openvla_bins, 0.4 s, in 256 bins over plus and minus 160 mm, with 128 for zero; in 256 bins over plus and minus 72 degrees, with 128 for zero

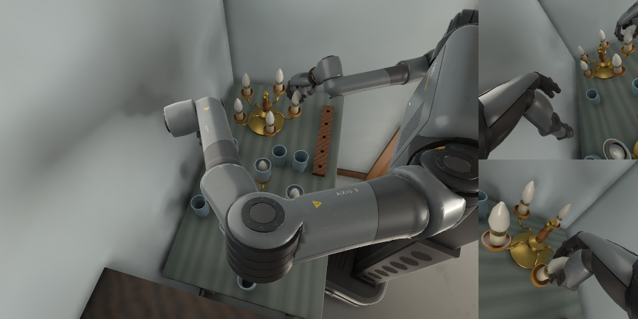R 233 -251 1108, 9 51 85, -72 -56 41, 26, tips 16 25 123, 25 68 125, 6 66 124, -13 42 57. L -114 -83 826, 9 51 86, 19 84 -51, 76, tips 16 0 124, 28 -93 125, 6 -93 125, -13 -40 67. Base. Camera 1018, -8 -51 -86

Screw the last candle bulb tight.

128 128 128 134 163 188 29 129 127 129 128 128 128 128 128 128 128 129 127 128 128 128 128 128 128 202 128 128 128 128 128 128 128 128 128 128 128 128 128 128 128
